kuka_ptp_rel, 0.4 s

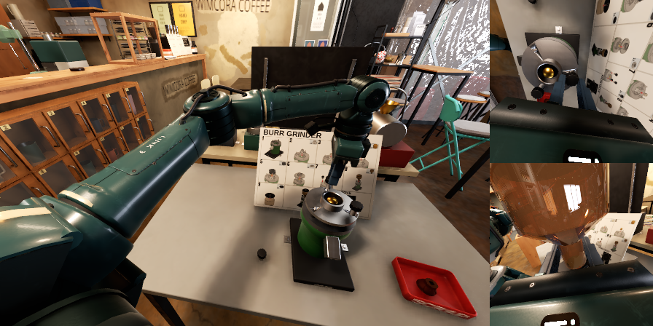R joints 95 76 -105 84 6 73 80, 478 -301 312, 17 98 1, 98 -17 0, 42. L joints 100 8 -89 65 98 -96 156, 532 9 236, 0 0 -100, 99 14 0, 23. Torso joints 342. Base. Head 29 35. Camera 107 42 527, 72 39 -57, 48 -88 0

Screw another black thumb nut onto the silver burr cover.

R: PTP_REL {A1 -0.03, A2 -0.04, A3 -0.01, A4 -0.08, A5 0.02, A6 0.04, A7 -0.02}
R: GRIP(31.8)
L: PTP_REL {A1 -0.96, A2 0.15, A3 -0.31, A4 0.59, A5 -0.64, A6 0.83, A7 0.32}
L: GRIP(15.0)
